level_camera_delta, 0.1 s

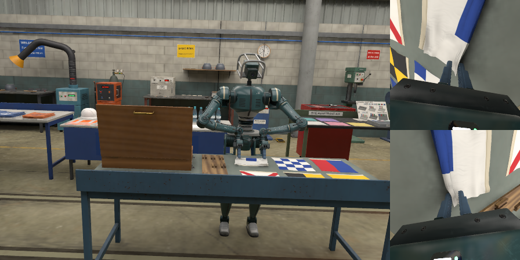R 362 649 2166, 0 87 -49, -1 -49 -87, 18. L 555 646 2157, -1 86 -51, 1 51 86, 16. Base. Camera 663, 1 20 98, 100 -3 0

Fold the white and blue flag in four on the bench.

R500500500500500500540 L500500500500500500540 B500500500
